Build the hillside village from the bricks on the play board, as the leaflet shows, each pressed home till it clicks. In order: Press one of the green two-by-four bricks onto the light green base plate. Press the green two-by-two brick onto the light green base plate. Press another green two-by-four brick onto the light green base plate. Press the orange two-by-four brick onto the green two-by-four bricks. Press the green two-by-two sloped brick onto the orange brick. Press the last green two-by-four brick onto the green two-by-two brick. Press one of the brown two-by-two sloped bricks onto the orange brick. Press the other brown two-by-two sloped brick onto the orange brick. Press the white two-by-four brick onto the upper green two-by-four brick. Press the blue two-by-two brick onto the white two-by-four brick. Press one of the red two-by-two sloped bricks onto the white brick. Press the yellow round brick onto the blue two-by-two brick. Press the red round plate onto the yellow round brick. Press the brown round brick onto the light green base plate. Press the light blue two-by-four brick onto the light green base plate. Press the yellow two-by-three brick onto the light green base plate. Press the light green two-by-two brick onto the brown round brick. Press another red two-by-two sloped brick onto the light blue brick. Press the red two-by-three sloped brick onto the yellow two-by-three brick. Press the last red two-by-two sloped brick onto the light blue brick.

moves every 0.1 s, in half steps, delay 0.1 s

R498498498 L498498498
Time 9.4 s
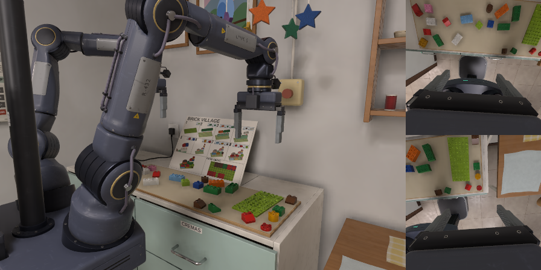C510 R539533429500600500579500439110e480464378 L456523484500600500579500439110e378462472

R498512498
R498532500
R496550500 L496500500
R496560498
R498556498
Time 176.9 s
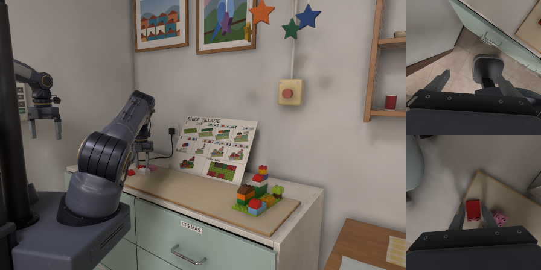C510 R425596571500600500600500492041e443513498 L340549516500600500598500479110e311463448

hold
R504494496
R511466489
R525440480500502500500
R553436456500508500500e551434462
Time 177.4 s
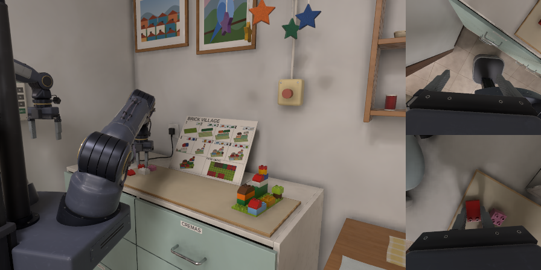C510 R425594570500600500600500492031e444511497 L340550516500600500598500479110e311463448

R581454434500512500500
R599468421500512502500
R604476416498514500500
R604480414498514500500
R606482414500516500500
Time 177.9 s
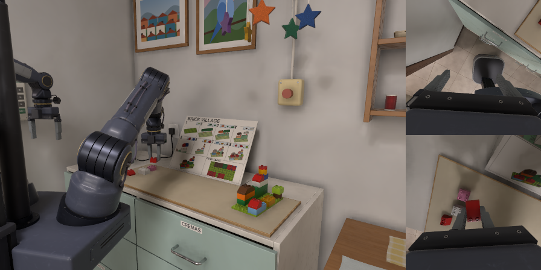C510 R446582553500600500598500482031e460492483 L340549516500600500598500479110e311463448

R604484416500514500500
R604484414498514500500
R602484416498514500500
R604486416500516500500
R604486416500514500500
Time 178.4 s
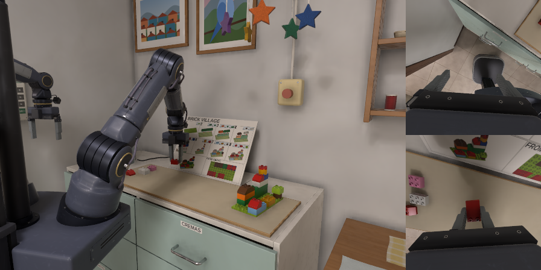C510 R475578530500600500595500469031e474480462 L340549516500600500598500479110e312463448

R602486416498514500500
R602488418498514500500
R602488418500514500500
R606488414500514498500
R604490414500516498500
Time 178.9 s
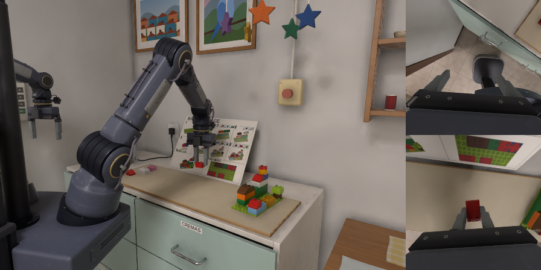C510 R503574508500600500590501456031e480475445 L340549516500600500598500479110e312463448

R606490414500516500500
R606490414500514500500
R604492414500514500500
R602492416500514498500
R604496416500514498500
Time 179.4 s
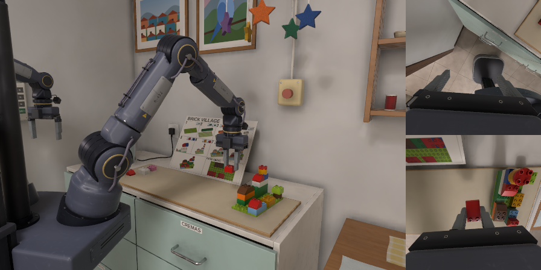C510 R531572485499600501583501444031e484474436 L340549516500600500598500479110e312463448

R600504417498514500500
R585532430500514500500
R564556447500510498500
R542560465500506498500e538538501
R523548480e528528498
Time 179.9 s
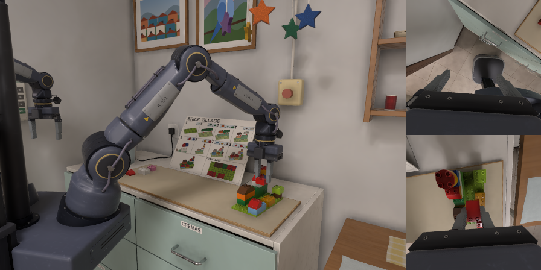C510 R555578466500600500576500435031e494482434 L340549516500600500598500479110e312463448

R507526491
R500506498
hold
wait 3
R496498500
R494498500
